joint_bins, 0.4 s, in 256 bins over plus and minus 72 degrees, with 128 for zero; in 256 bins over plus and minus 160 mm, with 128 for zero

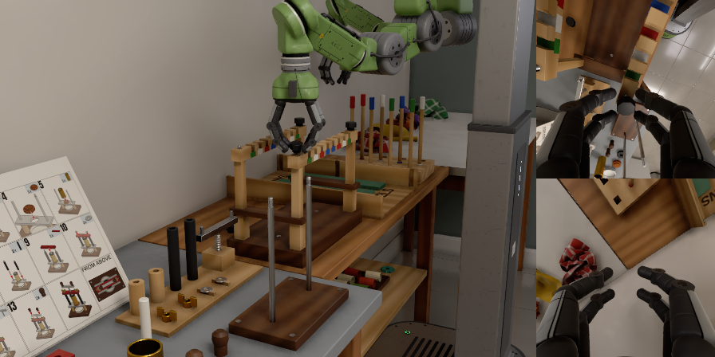R joints 21 -5 75 45 119 151 42, 504 -347 1037, 1 3 -100, 56 83 3, 33, tips 18 -25 147, 18 25 147, -18 24 146, -18 -25 147. L joints 77 -17 81 50 118 150 60, 179 596 1023, 0 -1 -100, -95 -32 0, 25, tips 19 21 147, 18 -21 146, -18 -21 146, -18 21 146. Torso joints 804. Base. Camera -407 1739 1301, 48 -84 -26, -87 -49 -2

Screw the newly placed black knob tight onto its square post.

128 128 128 128 128 128 128 66 128 128 128 128 128 128 128 128 128 128 128 128 128 128 128 128 128 129 210 45 128 126 128 128 130 128 128 130 128 128 126 128 128 128 128 128
